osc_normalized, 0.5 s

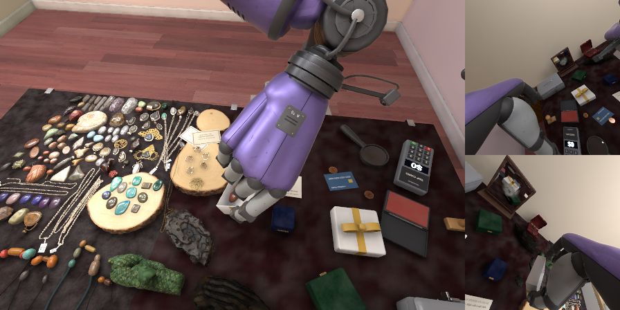R 838 -371 155, -8 -31 -95, 91 -41 5, 63, tips 27 21 217, 27 142 219, 11 79 110, -17 75 98, -38 73 89. L 729 110 301, 0 0 -100, -100 0 0, 168, tips 26 19 216, 37 -182 218, 7 -183 219, -22 -184 213, -49 -181 180. Camera 1070 -405 618, -57 0 -82, -1 100 0

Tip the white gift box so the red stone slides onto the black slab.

[0.454, -0.367, -0.077, 0.417, -0.182, -0.279, 0.43, 0.000, 0.000, 0.000, 0.000, 0.000, 0.000, 0.000, 0.000, 0.000, 0.000, 0.000, 0.000, 0.000, 0.000, 0.000, 0.000, 0.000, 0.000, 0.000, 0.000, 0.000, -1.00, 0.000, 0.000, 0.000, 0.000, 0.000, 0.000, 0.000, 0.000, 0.000, 0.000, 0.000, 0.000, 0.000, 0.000, 0.000]
